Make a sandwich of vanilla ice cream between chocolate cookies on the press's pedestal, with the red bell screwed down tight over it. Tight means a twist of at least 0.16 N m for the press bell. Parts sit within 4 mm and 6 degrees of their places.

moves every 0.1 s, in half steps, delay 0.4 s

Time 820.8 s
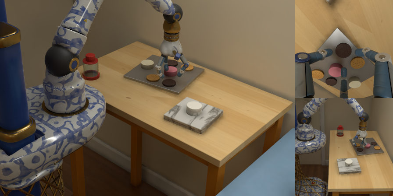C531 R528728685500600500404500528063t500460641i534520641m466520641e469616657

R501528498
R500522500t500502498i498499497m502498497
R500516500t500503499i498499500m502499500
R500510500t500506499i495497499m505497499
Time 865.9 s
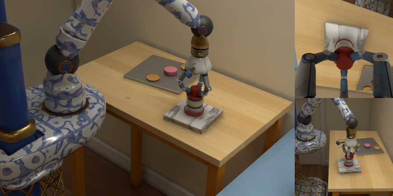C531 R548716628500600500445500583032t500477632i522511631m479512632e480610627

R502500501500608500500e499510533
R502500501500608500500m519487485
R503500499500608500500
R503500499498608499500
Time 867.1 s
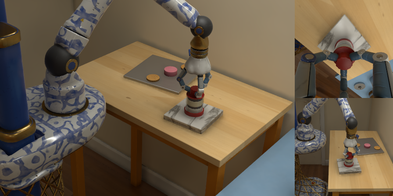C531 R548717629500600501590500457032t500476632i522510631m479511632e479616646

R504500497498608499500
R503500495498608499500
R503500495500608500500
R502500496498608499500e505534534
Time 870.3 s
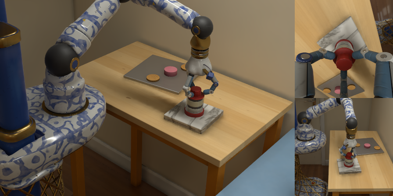C531 R549717628500600500401500517048t500468632i528515632m471516632e481638670

R500478500
R499462502500496500500t500496505i505503507m495503507
R497446501500488500500t500492510i508505510m493505510
R489438499500480500500t500492510i507504509m494504509
R475436496499472502500e471464492
R465442494499468502500t500498502e463464493
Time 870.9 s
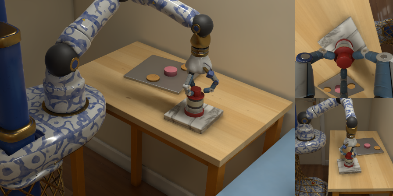C531 R549715628500600500401500517048t500468632i528516633m472516632e480637670

R460458495502466501500t500497501e462464492
R464470495502468501500t500499499e466468492
R475480496499470502500e473476491
R486488497499478502500t500501500
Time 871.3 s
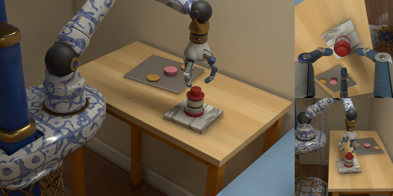C531 R546701628500600500400500502066t500460643i536520643m465521643e475629668

R494494499
hold
hold
hold
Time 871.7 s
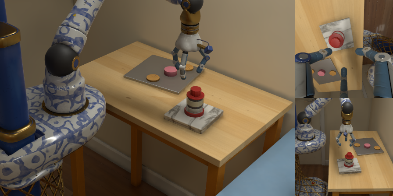C531 R538694627501600500403501478066t500459643i536520643m465521643e467622666

hold
hold
hold
hold
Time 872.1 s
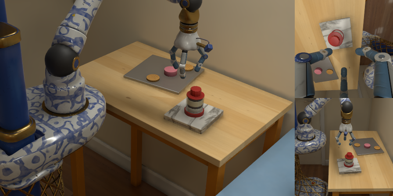C531 R537693627500600500403500474066t500459643i536520643m465521643e466621665

hold
hold
hold
hold
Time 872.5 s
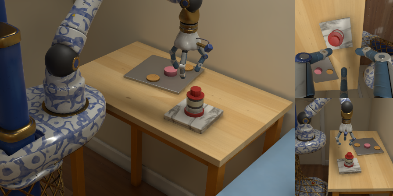C531 R537693627500600500403500474066t500459643i536520643m465521643e466622665

hold
hold
hold
hold
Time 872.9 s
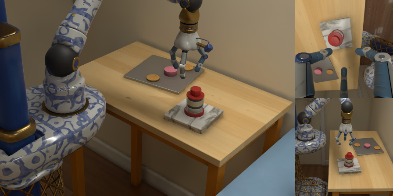C531 R537693627500600500403500474066t500459643i536520643m465521643e466622665

done
